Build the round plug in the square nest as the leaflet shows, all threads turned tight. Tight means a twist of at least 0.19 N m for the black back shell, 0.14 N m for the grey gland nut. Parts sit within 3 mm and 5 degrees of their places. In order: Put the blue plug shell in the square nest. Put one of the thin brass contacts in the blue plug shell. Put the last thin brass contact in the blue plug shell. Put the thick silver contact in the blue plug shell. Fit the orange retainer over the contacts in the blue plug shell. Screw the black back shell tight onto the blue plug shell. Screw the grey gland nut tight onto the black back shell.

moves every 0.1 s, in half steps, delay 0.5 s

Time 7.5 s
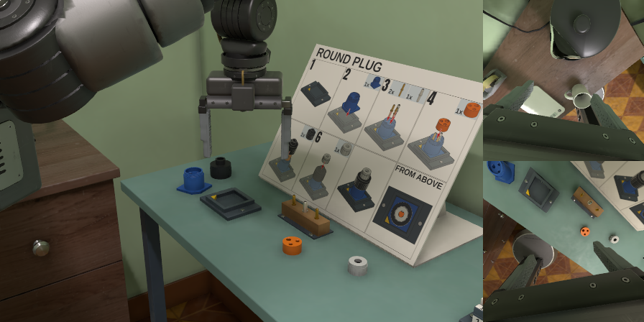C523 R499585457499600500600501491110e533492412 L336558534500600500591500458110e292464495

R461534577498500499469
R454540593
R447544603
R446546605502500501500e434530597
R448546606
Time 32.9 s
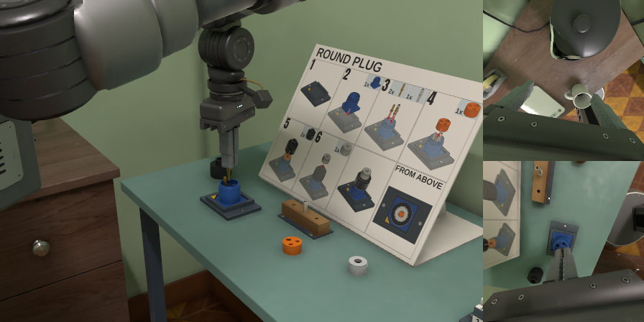C523 R491603491500600500448500415004e521510443 L336558534500600500591500458110e292464495

hold
hold
R500500500
R500504500
R500510500
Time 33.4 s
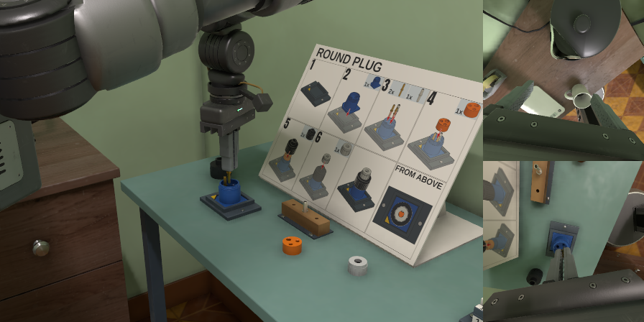C523 R491604491500600500448500415004e521511443 L336558534500600500591500458110e292464495

R500512500
R502512501
R500512500
R500512500
R500512500
R500512500
R500512500
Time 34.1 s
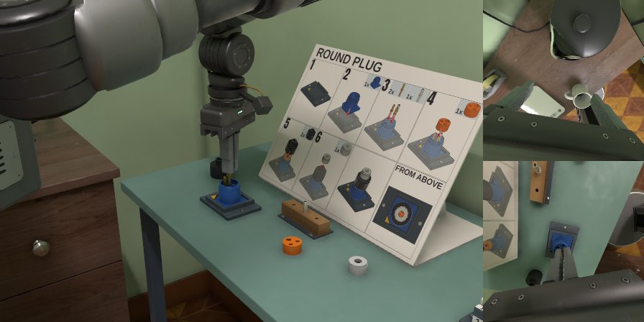C523 R491606491500600500448500415004e521512443 L336558534500600500591500458110e292464495

R500510500
R500510500
R501512498
R501512498
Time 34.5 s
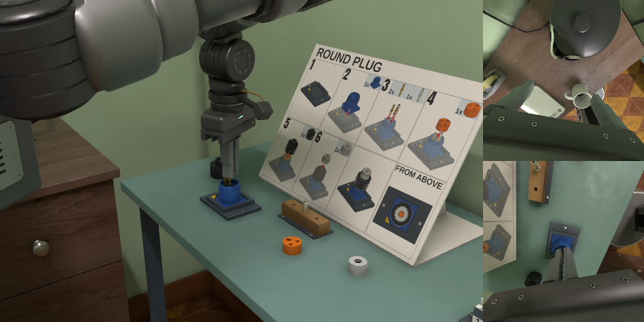C523 R491608491500600500448500415004e521514444 L336558534500600500591500458110e292464495

R501510498
hold
hold
hold
